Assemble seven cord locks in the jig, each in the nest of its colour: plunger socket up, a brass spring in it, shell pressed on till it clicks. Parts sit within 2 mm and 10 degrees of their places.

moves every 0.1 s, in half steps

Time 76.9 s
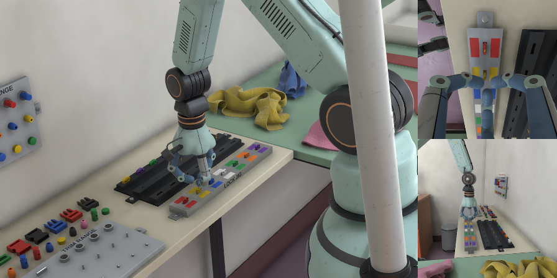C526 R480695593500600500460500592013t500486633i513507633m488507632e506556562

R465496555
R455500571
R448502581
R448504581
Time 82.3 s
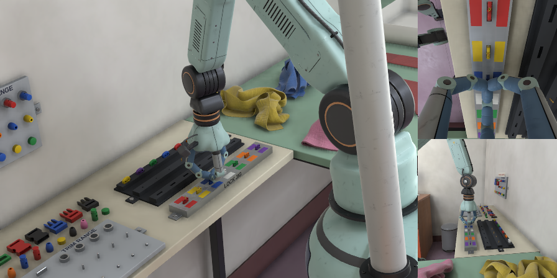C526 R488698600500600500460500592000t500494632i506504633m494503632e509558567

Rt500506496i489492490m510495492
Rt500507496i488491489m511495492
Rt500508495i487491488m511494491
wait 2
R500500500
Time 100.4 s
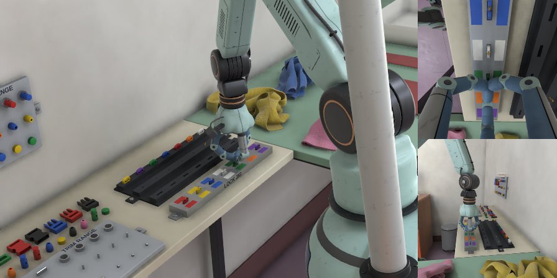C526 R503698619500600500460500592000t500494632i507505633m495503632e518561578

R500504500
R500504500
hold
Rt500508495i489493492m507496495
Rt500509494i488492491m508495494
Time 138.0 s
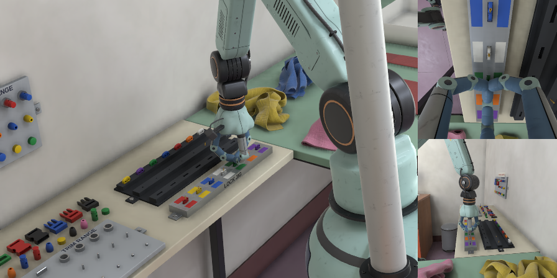C526 R503699619500600500460500592000t500495632i506505632m495504632e518561578

hold
hold
Rt500503498i494496495m502499499
Rt500501500i499500500m501500500
Rt500498500i502501500m498501500
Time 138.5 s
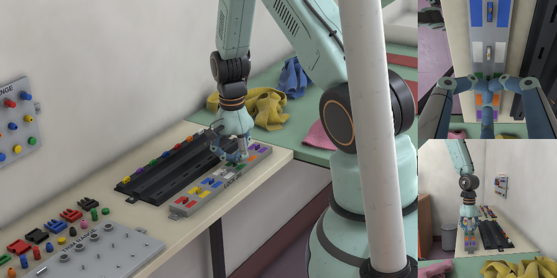C526 R503699619500600500460500592000t500494632i507505633m494503632e518561578

Rt500495500i504502500m496502500
Rt500492499i506502499m494503500
Rt500492500m494503501
Rt500496500i502500500m497502500
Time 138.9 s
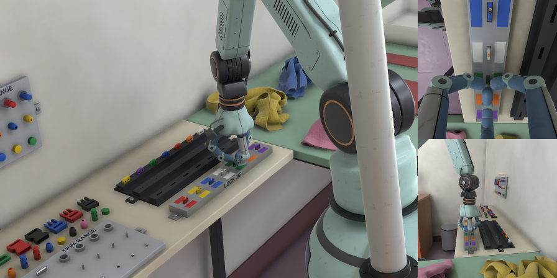C526 R503699619500600500460500592010t500487632i512508632m489506632e518561578

Rm499501500
hold
hold
R500498500
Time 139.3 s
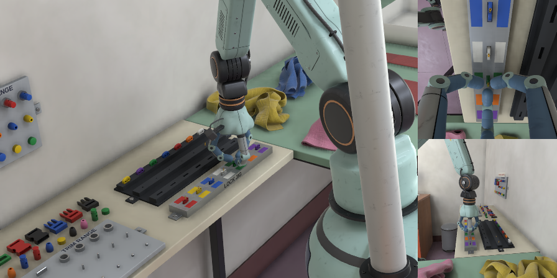C526 R503699619500600500460500592012t500486632i512507632m488507632e518561578

R500492500
R501488502
R499484503
R492484513
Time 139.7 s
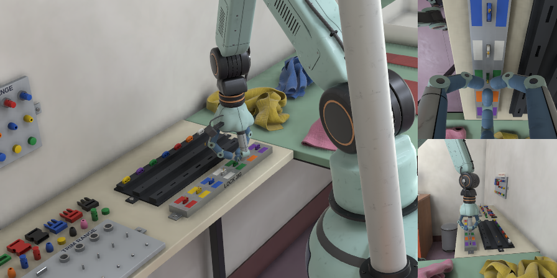C526 R503696619500600500460500592012t500486632i512507632m488507632e519559577

R482488529
R471494547
R458498566
R451502578
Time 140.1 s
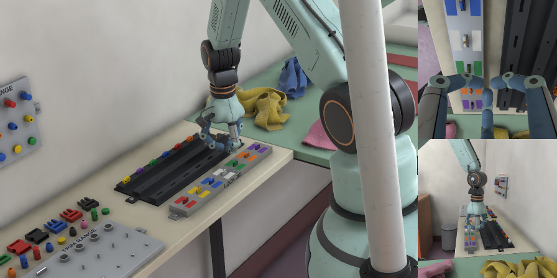C526 R496695629500600500460500592012t500486632i512507632m488507632e517563580

R448504583
R452508576
R462514560
R473518542
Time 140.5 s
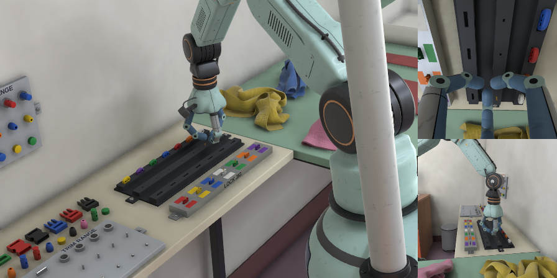C526 R486697645500600499460501592012t500486632i512507632m488507632e514576587

R484522524
R493522511
R497518503
R500512500
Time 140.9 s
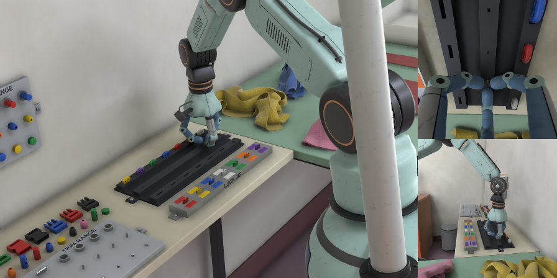C526 R484701649500600500460500592012t500486632i512507632m488507632e512581589

R500506500
R500504500
hold
hold
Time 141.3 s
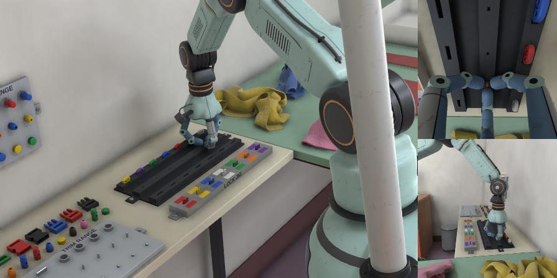C526 R484702649500600500460500592012t500486632i512507632m488507632e512582590

hold
Rt500505500i496497500m504498500
hold
Rm504497500
Rt500504500i496498500m504497500
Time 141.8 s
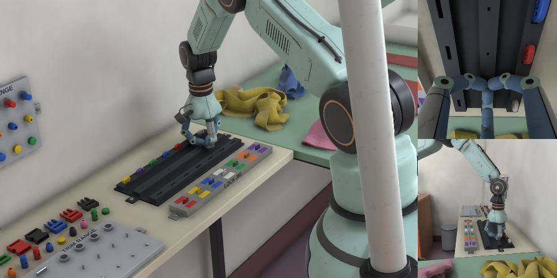C526 R484702649500600500460500592003t500491632i508504632m492505632e512582590

Rt500504500i496498500m504497500
Rt500504500i496498500m504498500
Rt500501499i497499498m502499498
Rt500504495i493496493m507496493
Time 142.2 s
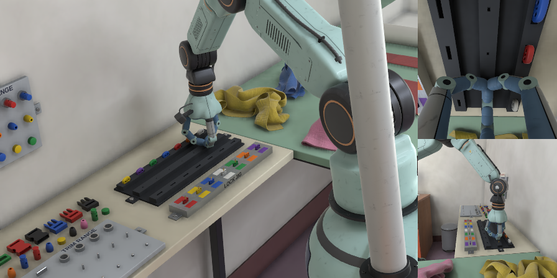C526 R484702649500600500460500592000t500492633i507504633m493504633e512582589

Rt500508493i489493489m511493489
Ri488493489m512494489
Rm511495491
hold
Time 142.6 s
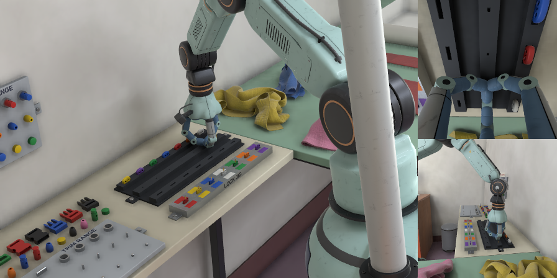C526 R484702648500600500460500592000t500493631i506504632m494503631e512582590

hold
R500498500
R500494500
R500492500
R502488499
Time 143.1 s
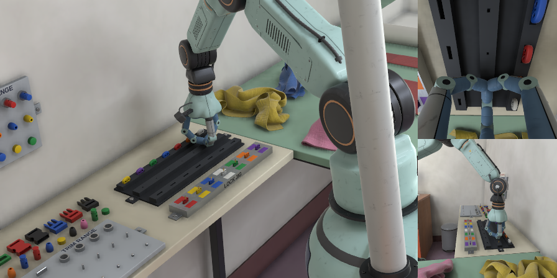C526 R484701648500600500460500592000t500493631i506504632m494503631e512581589

R504482499
R507478496
R519480486
R532486475
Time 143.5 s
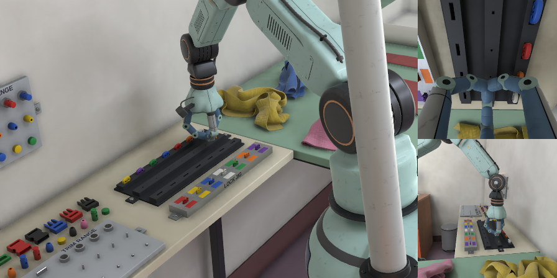C526 R486697647500600500460500592000t500493631i506504632m494503631e514577588

R553494460i489493490m510496492
R566498450
R571500446
R571502446
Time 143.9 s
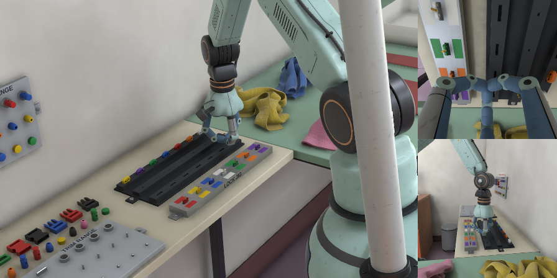C526 R499696637500600501460499592000t500493631i506504632m494503631e519567584

R557504455
R542506468
R524506482
R510504493
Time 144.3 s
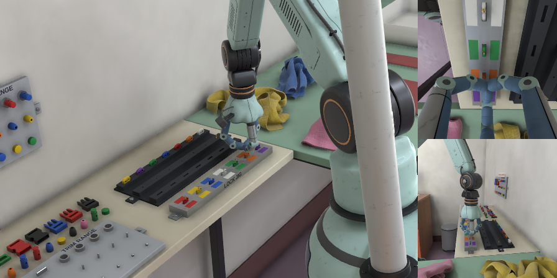C526 R509697629500600500460499592000t500493631i506504632m494503631e523562582

hold
hold
hold
R502500499
R504502499
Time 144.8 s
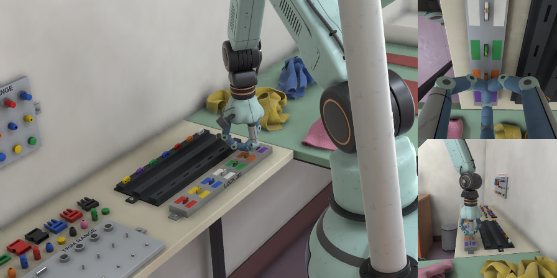C526 R509697629500600500460500592000t500493631i506504632m494503631e523562582

hold
R501504497
R501506497
R500506500i489492489m510497493
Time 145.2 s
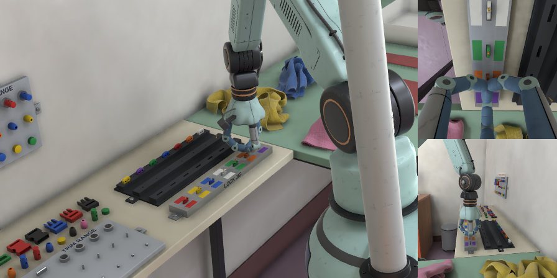C526 R510698629500600500460500592000t500493631i506504632m494503631e523563583

R500506500
R500504500
hold
hold
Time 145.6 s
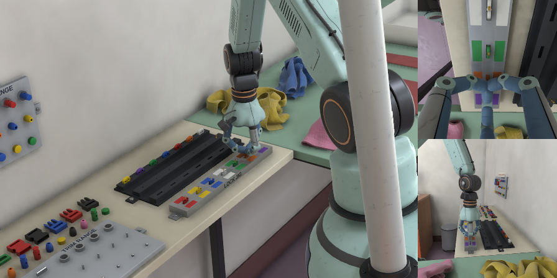C526 R510699629500600500460500592000t500493631i506504632m494503631e522563583

hold
hold
Rt500505497i491493492m508497495
Rt500502499i496497497m503499498
Rt500499500i501500500m499500500
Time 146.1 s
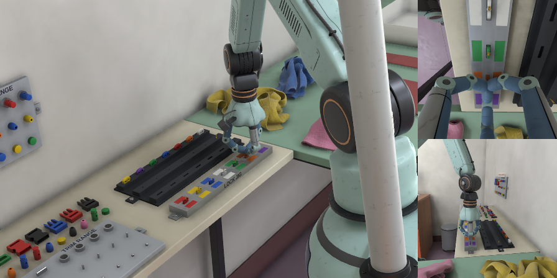C526 R510699629500600500460500592000t500493631i506504632m494503632e523563583

Rt500497500i503502500m497502500
Rt500495500i504503500m496502500
hold
Ri503502500m497502500
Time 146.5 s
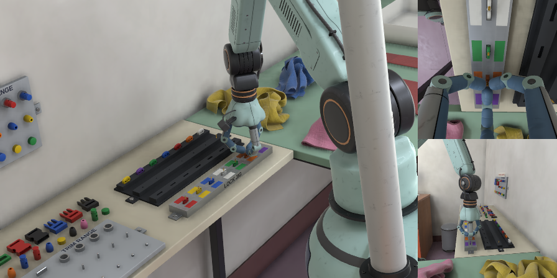C526 R510699629500600500460500592007t500488631i510506632m491505632e523563583

Rt500498500
Rt500498501m498501501
Rm498501501
hold
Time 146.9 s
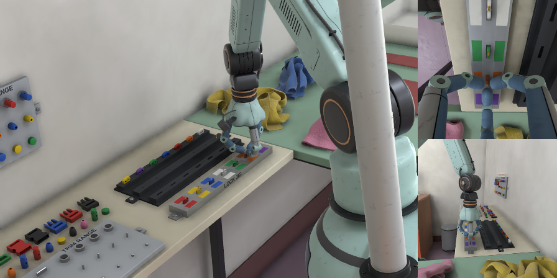C526 R510699629500600500460500592011t500486632i512507632m488506632e523563583

R500496500i501500501
R500490500
R499486503
R495484506
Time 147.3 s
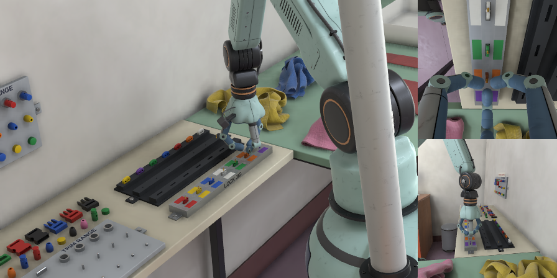C526 R510696629500600500460500592012t500486632i512507633m488507633e523562582

R489486518
R479490534
R465496555
R453500571
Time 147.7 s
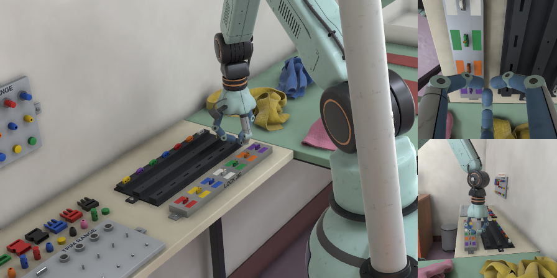C526 R504695638500600500460500592012t500486632i512507633m488507633e522565584

R449502579
R448504581
R456510568
R466516553
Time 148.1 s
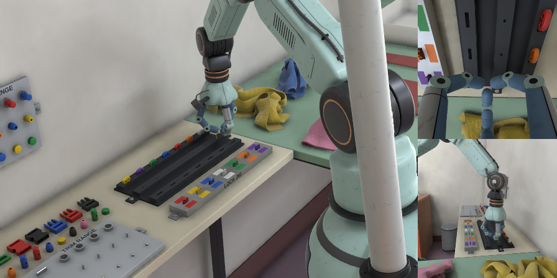C526 R493696654500600499460501592012t500486632i512507633m488507633e518578591

R479520534
R489524518
R496520508
R499514503
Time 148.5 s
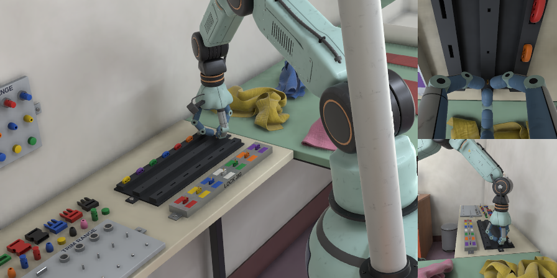C526 R491701658500600500460500592012t500486632i512507633m488507633e517585594

R500510500
R500508500
hold
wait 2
Rt500505500i495498500m504498500
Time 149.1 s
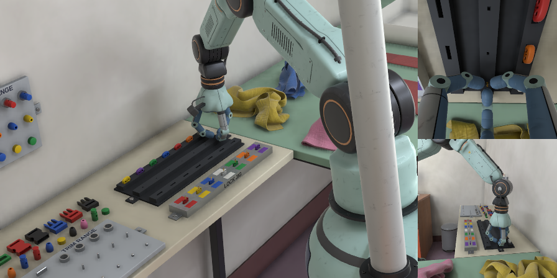C526 R491702658500600500460500592012t500486632i512507633m488507633e517586594

hold
Ri495497500m504498500
Rt500504500i495497500m505498500
Rt500504500i495497500m504498500
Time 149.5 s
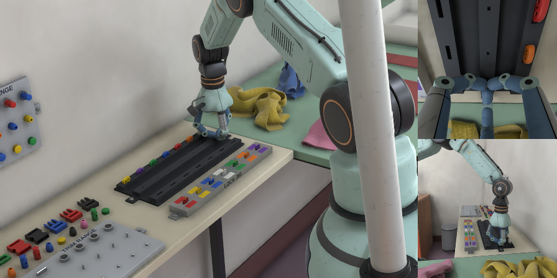C526 R491702658500600500460500592002t500491632i507504633m492505633e517586594

Rt500499500i500500499m504497500
Rt500502497i496497495m503498496
Rt500506494i491494491m507495492
Rm507496493
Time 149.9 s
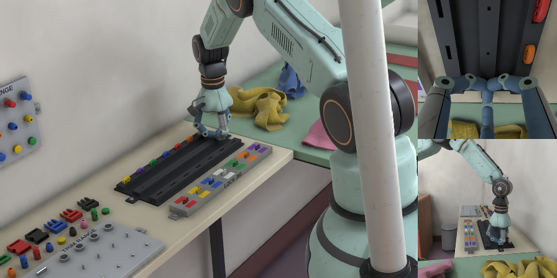C526 R491702658500600500460500592000t500492632i506504632m495503631e517586594

Ri491495494m506496496
Rt500506496i492495494
hold
hold
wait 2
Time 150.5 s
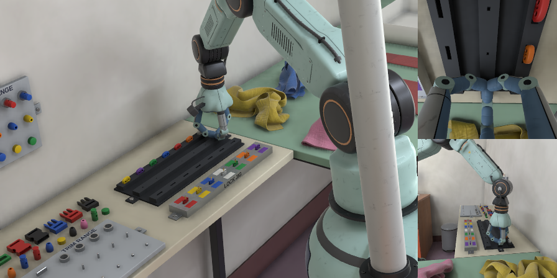C526 R491702658500600500460500592000t500492632i506504632m495503632e517586594

R502500499
hold
Ri492493493m506497495
Rt500508495i491493492m507496494
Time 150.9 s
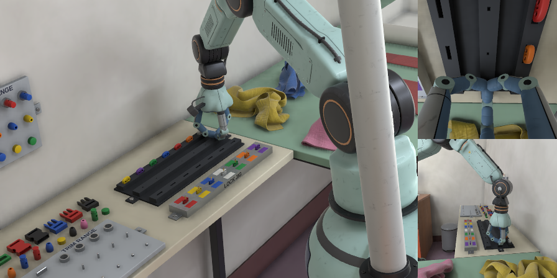C526 R491702658500600500460500592000t500492632i506504632m495503632e517586594

Rt500508494i490492491m508495493
Rt500509494i489492491m509495493
R502498499
R502494499
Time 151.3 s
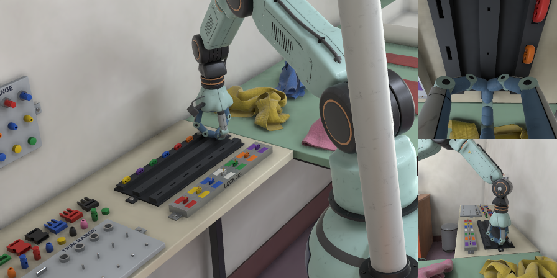C526 R491702658500600500460500592000t500492632i506504632m495503632e517586594

R501490502
R503488501
R504482499t500507494i491491492m507496494
R505478494t500506496i493492494m505497496
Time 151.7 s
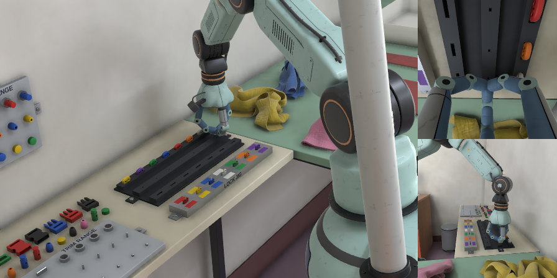C526 R492698658500600500460500592000t500492632i506504632m495503632e517584594

R515480487t500506495
R532486475
R551492461
R564498451
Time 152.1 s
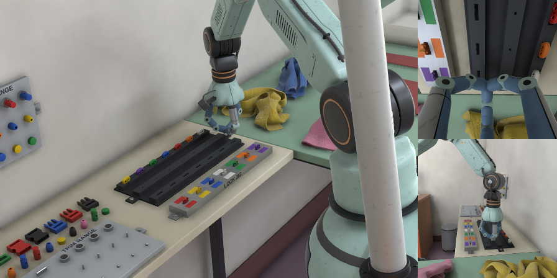C526 R500696651500600500460499592000t500492632i506504632m495503632e520576591

R573500446
R573502444
R559504454i494492494m505498496
R542506468
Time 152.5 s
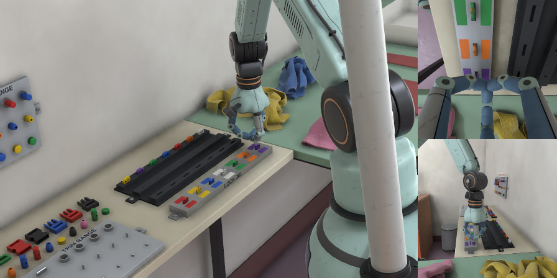C526 R514696641500600501460499592000t500492632i506504632m495503632e526567587

R526506482
R512504490
hold
hold
hold
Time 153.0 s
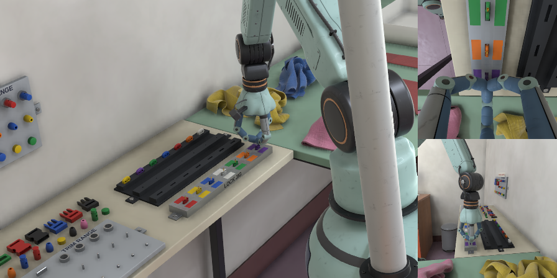C526 R517697639500600500460500592000t500492632i506504632m495503632e527565587

hold
R503502501
hold
R502504499t500507494i494491493m504499497
R500506500
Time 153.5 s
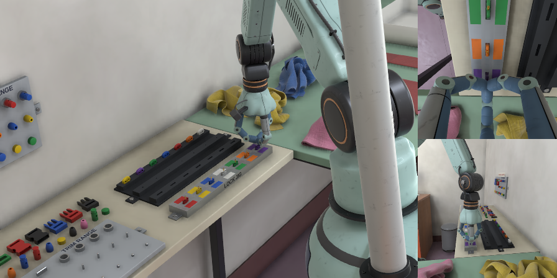C526 R517698639500600500460500592000t500492632i506504632m495503632e527566587

R500506500
R500506500
R500506500
Rt500508494m505499497
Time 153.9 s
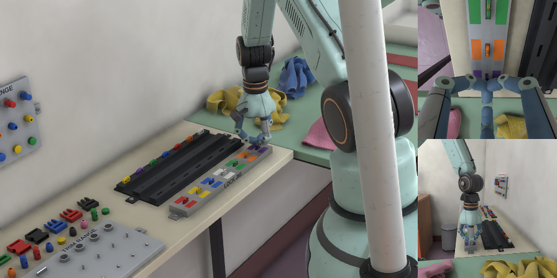C526 R517698639500600500460500592000t500492632i506504632m494503631e527566588

Rt500509493i493490492m506498496
Ri492489491m507497495
Rt500510493i491489491m508497495
Rt500509493i490492491
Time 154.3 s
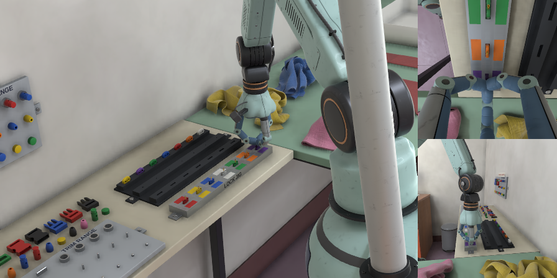C526 R517699639500600500460500592000t500492631i507501632m495503631e527566588

hold
R502498499
R502496499
R498496501t500508494i491493492m505497497
